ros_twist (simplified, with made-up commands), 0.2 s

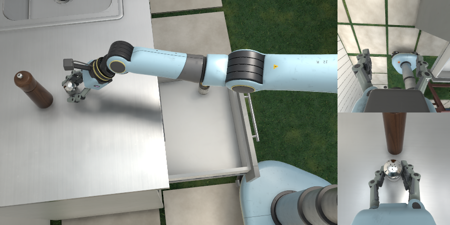R 813 -406 948, 76 6 -65, 8 -100 0, 38. L 611 241 900, -1 0 -100, 0 -100 0, 104. Camera 554 9 1853, -3 -33 -94, -99 11 -1

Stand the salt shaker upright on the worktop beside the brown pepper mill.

right_twist: {linear: {x: 0.001, y: -0.002, z: -0.023}, angular: {x: 0.00, y: 0.00, z: 0.00}}
right_gripper: {position: 0.026}
left_twist: {linear: {x: 0.000, y: 0.000, z: 0.000}, angular: {x: 0.00, y: 0.00, z: 0.00}}
left_gripper: {position: 0.104}
